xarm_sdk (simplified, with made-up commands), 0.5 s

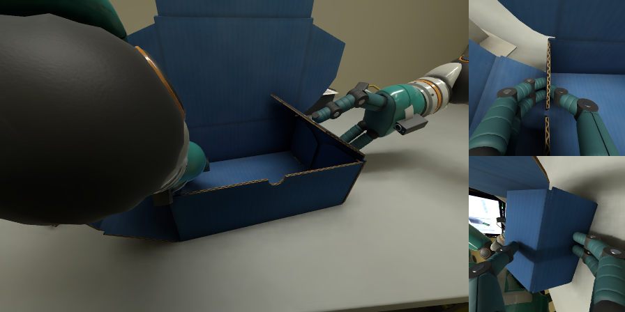R 437 -191 895, -1 93 -38, 28 -36 -89, 86, tips 0 -54 145, 12 49 146, -12 49 146. L 436 51 852, 73 6 -68, 9 -100 1, 0, tips 0 7 144, 12 -7 145, -12 -7 147. Base. Head -7 35. Camera 194 -12 1043, 82 -11 -57, -13 -99 0
right.set_servo_cartesian([437.2, -190.7, 895.3, -112.9, -15.0, 6.7])
right.set_gripper_position(580)
right.move_thumb(0.0, -54.1, 145.4)
right.move_index(11.5, 48.9, 146.2)
right.move_middle(-11.5, 49.3, 146.5)
left.set_servo_cartesian([436.4, 51.0, 851.6, 179.6, -47.0, 5.5])
left.set_gripper_position(0)
left.move_thumb(0.0, 7.1, 143.9)
left.move_index(11.5, -7.0, 145.3)
left.move_middle(-11.5, -6.6, 147.0)
base.move(0.0, 0.0, 0.0)
head.move(-7.5, 34.8)

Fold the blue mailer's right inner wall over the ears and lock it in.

right.set_servo_cartesian([442.5, -177.1, 884.5, -133.1, -17.5, 7.1])
right.set_gripper_position(486)
right.move_thumb(0.0, -45.2, 145.2)
right.move_index(11.5, 40.7, 146.2)
right.move_middle(-11.5, 42.1, 146.4)
left.set_servo_cartesian([435.7, 52.3, 840.5, 180.2, -47.5, 5.0])
left.move_thumb(0.0, -14.0, 131.6)
left.move_index(11.5, 10.4, 137.5)
left.move_middle(-11.5, 14.0, 135.7)
